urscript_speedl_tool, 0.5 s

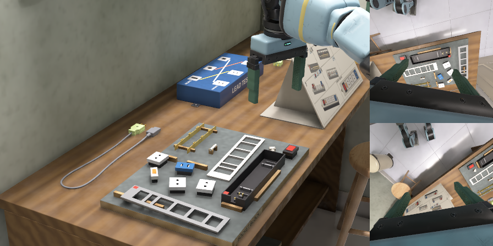R 489 407 1442, 0 100 1, -82 0 -57, 110. L 185 469 1161, 0 100 1, -82 0 -57, 110. Base. Camera 733, 0 42 91, 100 0 0

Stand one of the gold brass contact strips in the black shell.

speedl(in_tool([0.000, 0.000, 0.000, 0.00, 0.00, 0.00]), a=5) # right
rq_move(0) # right
speedl(in_tool([0.000, 0.000, 0.000, 0.00, 0.00, 0.00]), a=5) # left
rq_move(0) # left
set_base([0.122, -0.004, -0.120])
